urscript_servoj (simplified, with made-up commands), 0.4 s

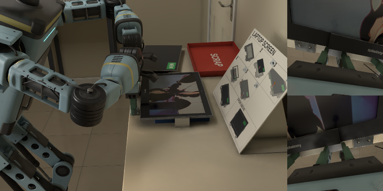R joints 96 28 -77 106 73 -97 75, 462 -97 16, 0 0 -100, 0 -100 0, 41. L joints 119 22 -106 103 89 -74 80, 464 62 14, 1 -1 -100, 0 -100 1, 41. Torso joints 406. Base. Camera 539 -1260 657, -3 89 -45, 100 1 -5
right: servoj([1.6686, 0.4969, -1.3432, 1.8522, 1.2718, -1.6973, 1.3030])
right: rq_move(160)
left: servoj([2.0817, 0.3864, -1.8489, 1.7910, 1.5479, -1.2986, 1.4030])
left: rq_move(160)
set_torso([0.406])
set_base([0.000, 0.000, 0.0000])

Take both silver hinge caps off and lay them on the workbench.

right: servoj([1.6672, 0.4970, -1.3440, 1.8520, 1.2702, -1.6958, 1.3026])
right: rq_move(125)
left: servoj([2.0815, 0.3868, -1.8484, 1.7922, 1.5473, -1.2992, 1.4039])
left: rq_move(125)
set_base([0.000, 0.000, 0.0001])
